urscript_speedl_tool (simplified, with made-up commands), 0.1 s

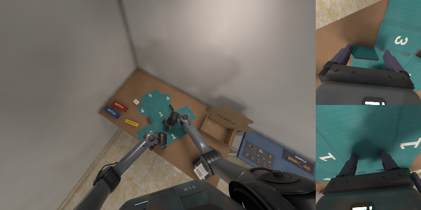R 70 951 170, -23 97 -12, 47 0 -88, 70. L 24 925 42, 1 100 0, -47 1 88, 94. Base. Camera 969, 0 93 36, 100 0 0

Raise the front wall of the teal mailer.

right: speedl(in_tool([0.000, 0.000, 0.000, 0.00, 0.00, 0.00]), a=5)
right: rq_move(65)
left: speedl(in_tool([0.002, 0.074, -0.084, 0.00, 0.00, 0.00]), a=5)
left: rq_move(5)
set_base([0.000, 0.000, 0.00])
